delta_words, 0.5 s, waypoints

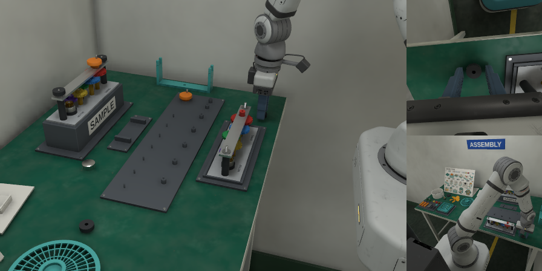R 173 553 990, 0 100 0, -28 0 -96, 38. Base. Camera 568, 2 54 84, 100 -3 0

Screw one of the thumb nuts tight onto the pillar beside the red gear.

R down 4 away 1 tipaway 0 close 21 B500500500
